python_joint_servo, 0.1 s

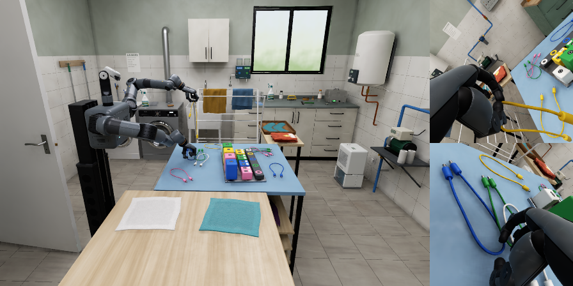R joints 83 29 -99 99 42 -43 71, 526 144 21, 0 0 -100, 74 67 0, 13, tips 17 26 108, 26 67 109, 6 44 75, -13 40 67. L joints 54 125 -40 127 90 -51 37, 524 412 374, 19 15 -97, -98 -3 -20, 0, tips 18 -49 106, 25 -62 108, 6 -45 63, -14 -42 56. Torso joints 706. Base. Camera 820 -1503 736, -6 94 -34, 100 7 0
right.servo_j([1.451, 0.506, -1.736, 1.735, 0.740, -0.749, 1.242])
right.gripper.move(0.013)
right.move_thumb(0.017, 0.026, 0.108)
right.move_index(0.026, 0.067, 0.109)
right.move_middle(0.006, 0.044, 0.075)
right.move_ring(-0.013, 0.040, 0.067)
left.servo_j([0.948, 2.189, -0.691, 2.208, 1.569, -0.893, 0.643])
left.gripper.move(0.000)
left.move_thumb(0.018, -0.049, 0.106)
left.move_index(0.025, -0.062, 0.108)
left.move_middle(0.006, -0.045, 0.063)
left.move_ring(-0.014, -0.042, 0.056)
torso.move(0.706)
base.move(0.000, 0.000, 0.000)

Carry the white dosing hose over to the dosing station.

right.servo_j([1.417, 0.483, -1.754, 1.702, 0.692, -0.731, 1.262])
right.move_middle(0.006, 0.044, 0.074)
right.move_ring(-0.013, 0.040, 0.066)
left.servo_j([0.950, 2.189, -0.688, 2.207, 1.572, -0.897, 0.641])
left.move_thumb(0.020, -0.061, 0.098)
left.move_index(0.024, -0.050, 0.102)
left.move_middle(0.006, -0.045, 0.064)
left.move_ring(-0.013, -0.042, 0.057)
torso.move(0.704)
